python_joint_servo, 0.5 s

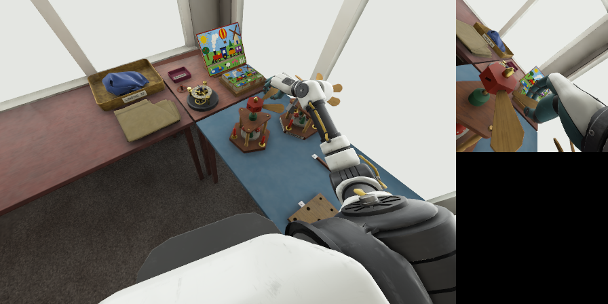R joints 19 40 90 65 -45 -38, 599 -403 237, 53 5 -85, 75 44 49, 20, tips 15 28 125, 24 62 125, 6 64 126, -10 43 56, -22 42 51. Torso joints 442. Base. Camera 59 -28 732, 52 -18 -83, -32 -95 0
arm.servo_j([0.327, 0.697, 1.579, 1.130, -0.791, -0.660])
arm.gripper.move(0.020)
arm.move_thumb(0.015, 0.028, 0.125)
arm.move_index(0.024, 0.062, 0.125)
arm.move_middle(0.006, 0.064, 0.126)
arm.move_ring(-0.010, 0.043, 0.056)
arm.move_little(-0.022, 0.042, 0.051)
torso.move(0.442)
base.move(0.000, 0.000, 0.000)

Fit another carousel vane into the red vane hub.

arm.servo_j([0.294, 0.681, 1.639, 1.058, -0.778, -0.599])
arm.gripper.move(0.005)
arm.move_thumb(0.016, 0.046, 0.120)
arm.move_index(0.023, 0.055, 0.123)
arm.move_middle(0.005, 0.052, 0.121)
